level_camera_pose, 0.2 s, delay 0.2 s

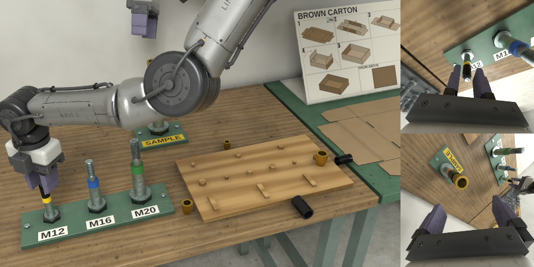R -149 371 1057, -9 91 -41, -11 -41 -90, 94. L -334 560 678, 0 100 0, 94 0 -35, 28. Base. Camera 672, 0 55 84, 100 1 0
R463593514491591459489459410094 L417640420500600500594500465028 B500500500

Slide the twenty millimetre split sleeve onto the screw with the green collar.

L427624420500600501595500468028
